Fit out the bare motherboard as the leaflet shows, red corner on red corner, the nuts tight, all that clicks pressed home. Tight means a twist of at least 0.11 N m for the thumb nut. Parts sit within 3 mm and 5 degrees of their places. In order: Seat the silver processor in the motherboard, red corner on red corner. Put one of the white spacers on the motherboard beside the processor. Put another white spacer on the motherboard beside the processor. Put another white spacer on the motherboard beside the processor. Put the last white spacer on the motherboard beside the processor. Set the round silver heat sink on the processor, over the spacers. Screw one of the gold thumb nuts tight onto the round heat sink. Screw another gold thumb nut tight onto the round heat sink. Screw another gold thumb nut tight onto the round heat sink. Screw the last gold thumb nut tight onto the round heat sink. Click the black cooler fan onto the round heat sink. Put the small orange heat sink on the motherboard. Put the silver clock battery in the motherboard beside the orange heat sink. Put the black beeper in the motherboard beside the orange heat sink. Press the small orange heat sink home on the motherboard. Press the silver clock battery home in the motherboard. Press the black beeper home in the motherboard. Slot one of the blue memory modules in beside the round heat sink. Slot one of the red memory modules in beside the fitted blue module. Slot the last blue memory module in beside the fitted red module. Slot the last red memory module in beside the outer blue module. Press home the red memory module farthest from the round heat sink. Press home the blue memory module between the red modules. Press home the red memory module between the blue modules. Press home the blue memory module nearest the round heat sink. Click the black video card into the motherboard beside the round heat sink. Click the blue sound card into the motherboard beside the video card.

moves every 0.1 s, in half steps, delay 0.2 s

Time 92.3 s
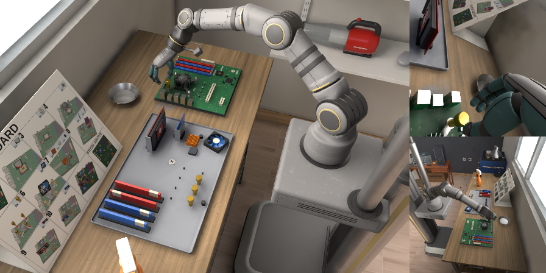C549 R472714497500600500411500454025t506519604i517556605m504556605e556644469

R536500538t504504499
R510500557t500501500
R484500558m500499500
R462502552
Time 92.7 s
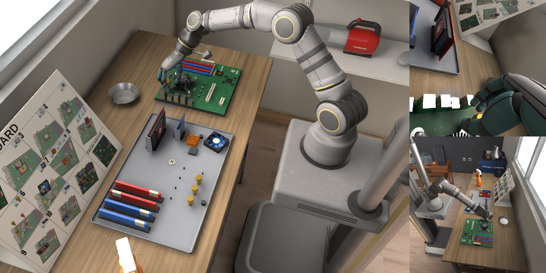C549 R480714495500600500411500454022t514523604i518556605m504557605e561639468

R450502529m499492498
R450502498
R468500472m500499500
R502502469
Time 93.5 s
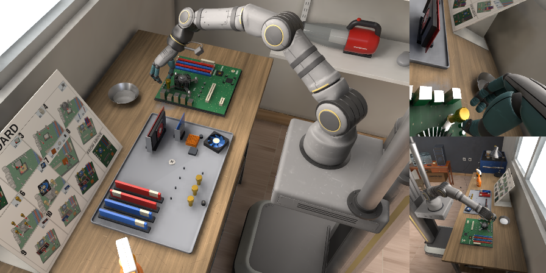C549 R473714499500600500411500454021t511522604i518557605m503556605e556645470

hold
hold
hold
Rt500505500i500496500m500494500
hold
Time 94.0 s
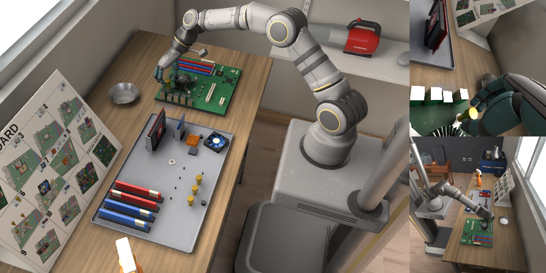C549 R476715498500600500411500454022t513522604i518557605m503557606e558643469

Ri500495500m500494499
Rt500499500i500495500m500494499
Rt500499500i500497500m500494500
Rt501511497i500495498m500497499
Rt502523492i499489495m501495497
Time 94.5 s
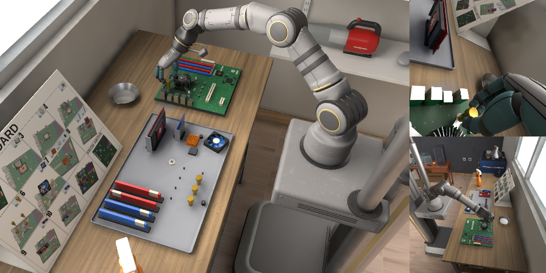C549 R476715498500600500411500454014t513524605i518551606m503550606e558643469

Rt503528488i499485493m501493495
R499498502500508500500t503525489
R499498502500522500500t503525489i499485494m500491496
R499498502500538500500t503526489i499484494
R499498502500550500500t503528486i499482492m501490495
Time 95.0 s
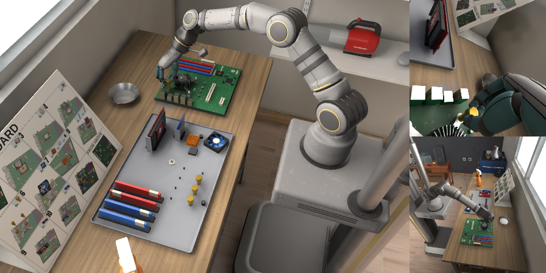C549 R476715498500600500411500454010t513528604i517550605m503550605e558643469

R498498503500556500500
R500498504500558500500
R500498504502558501500t503529486
R500498504502558501500
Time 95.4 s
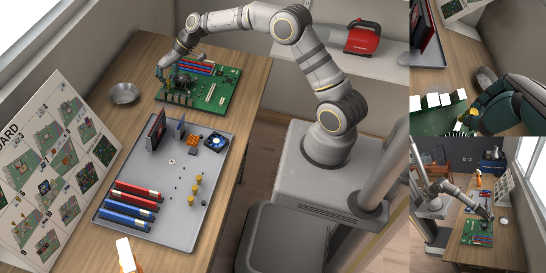C549 R476715497500600500403500474010t513527604i513550605m503549605e560638466

R500498504502558501500
R500498507500558500500
R500498507500558500500
R500498507500558500500
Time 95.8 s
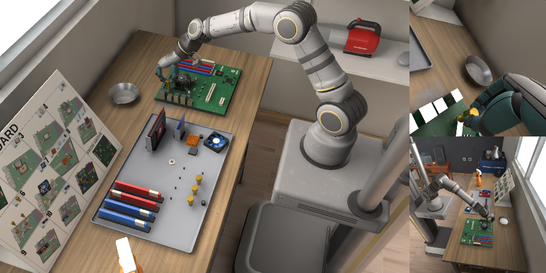C549 R476715497500600500400500503010t512527604i514550605m504550605e560633461

R500498507500558500500
R502498508500558500500
R502500508502560501500
R504500509502560501500
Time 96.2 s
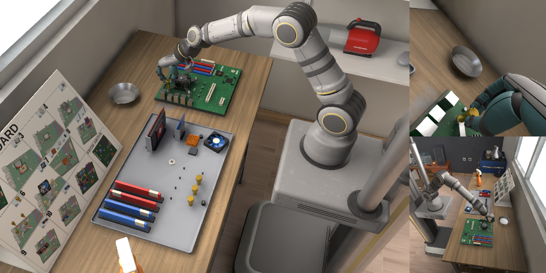C549 R476715497500600499404500528010t511528604i514550605m504550605e558630453

R504500509503560499500
R506498510501558498500
R506498510501552498500
hold
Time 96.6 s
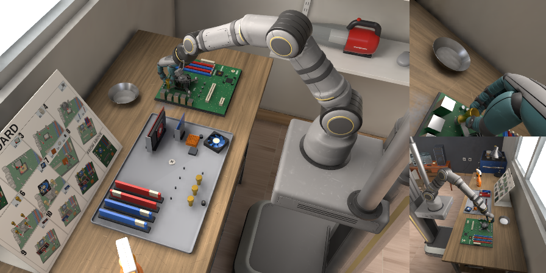C549 R475715497500600499417500555010t509528604i515550604m504550605e553631442

R507498509t510529487m500488494
R507498509502510501500
hold
hold
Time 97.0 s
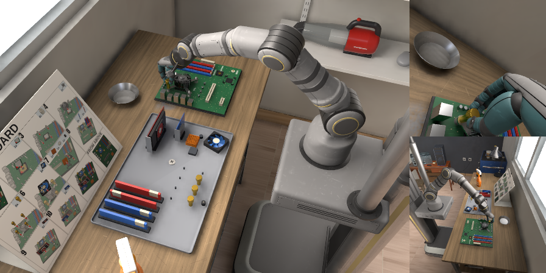C549 R475715497500600499433500574010t507528604i515549604m504551605e548633434

Rt512530486
Rt507517494i502491496m500493497
Rt500502500i500499500m500499500
Rt499499500i499501500m500501500
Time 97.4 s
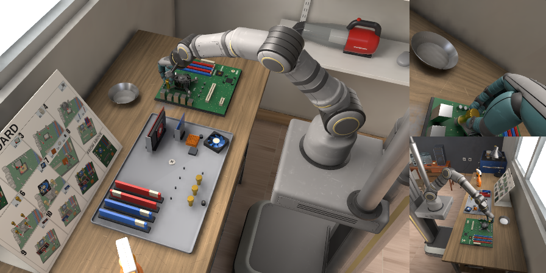C549 R475715497499600500434500575010t508527604i515549604m503550605e548634433

Rt499499500i499501500m500502500
Rt499499500i499501500m500503500
Rt500498499i499501499m500503500
Rt502494500i500507500m500506500
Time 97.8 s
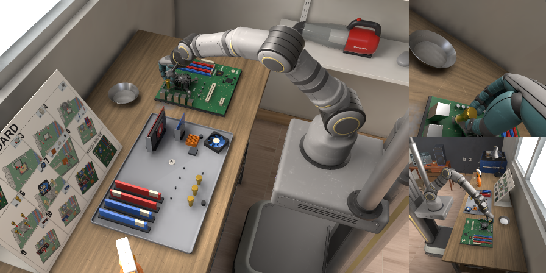C549 R476715498499600500434500575014t508525604i515552605m503551605e548634433

Rt504495500i501509500
Ri503506501m500504500
Rt503499500i502501500
Ri502499500
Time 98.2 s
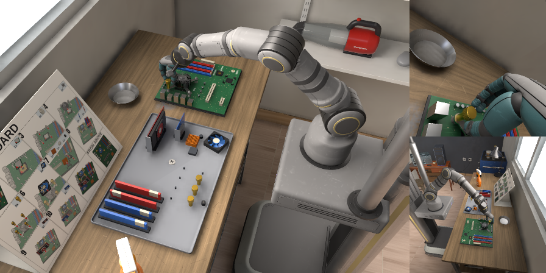C549 R476715498500600500434500576024t509521604i515558605m503557605e548634433

hold
hold
Re504496509
Re509492517
Re512490523
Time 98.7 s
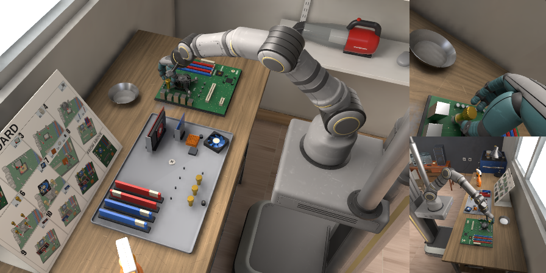C549 R476715498500600500434500575026t512520604i518559605m503559605e548634433

R502486501
R502466497
R510456464500496500500
R524454421500492500500
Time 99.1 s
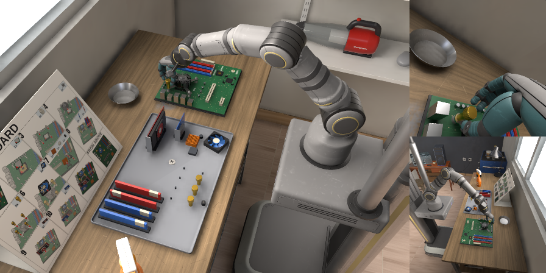C549 R476715498500600500434500576026t512520604i518559605m503559605e549632436

R535466374500488500500
R546478341500486500500
R550490323498486499500
R554498316499484497500
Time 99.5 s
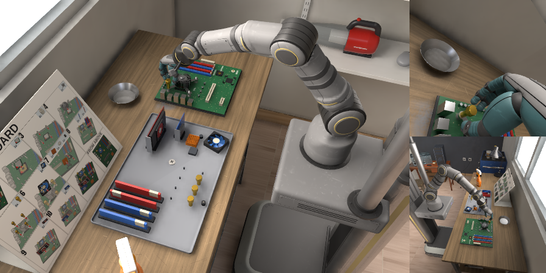C549 R478709489499600500432499573026t512520604i518559605m503559605e555627431

R556502312499484497500
R556504312498484499500
R554506311498484499500
R553506313498484499500
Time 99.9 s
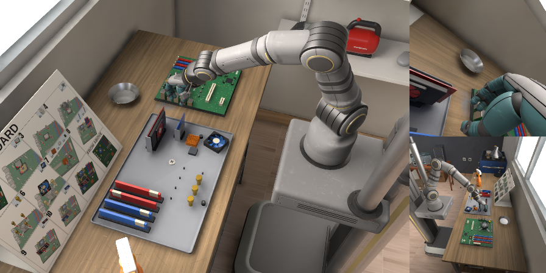C549 R486707463500600501426499568026t512520604i518559605m503559605e568620417

R552510319498484499500
R551512325500484500500
R548520338500484500500
R544528352500486500500
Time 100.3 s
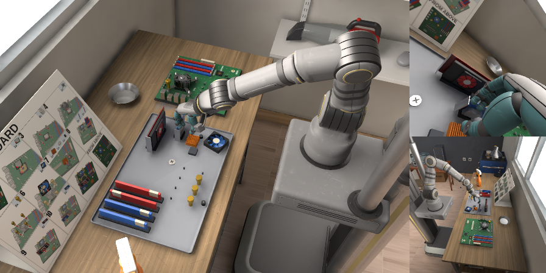C549 R494708434500600500421500562026t512520604i518559605m503559605e581619406

R536536382498488499500
R525544415
R515538448
hold
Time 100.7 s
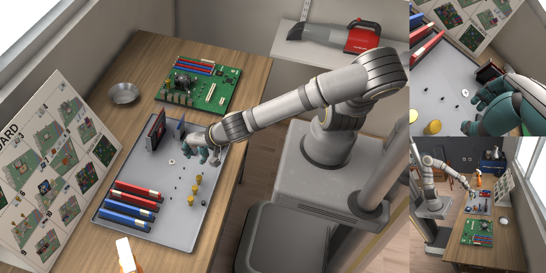C549 R501712411499600500417499556026t512520604i518559605m503559605e589621398

hold
R501504498
hold
hold
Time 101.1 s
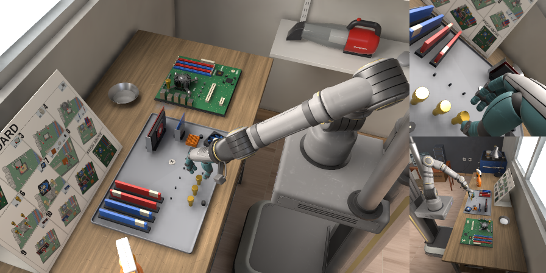C549 R503717404500600500416500554026t512520604i518559605m503559605e590624394

R499514502500498500500
R498526503
R498530503
R498526503
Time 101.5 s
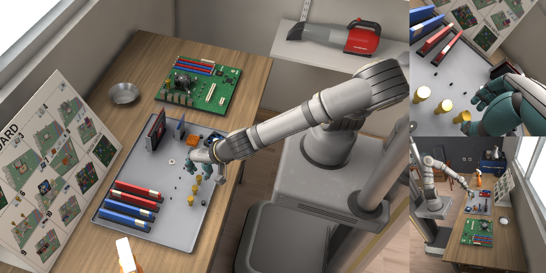C549 R503718404500600500416500554026t512520604i518559605m503559605e590624393

R499516502
hold
hold
hold
